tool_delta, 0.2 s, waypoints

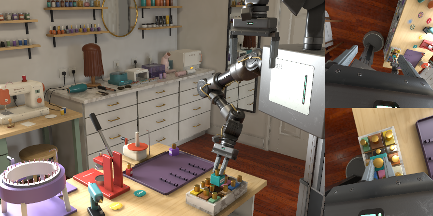R 251 737 1462, -35 87 -35, -70 0 71, 25. L 253 157 989, 0 100 0, -74 0 68, 110. Base. Camera 881, 0 28 96, 100 1 0

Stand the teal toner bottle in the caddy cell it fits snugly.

R494501511500500500475 L500500500 B500500500
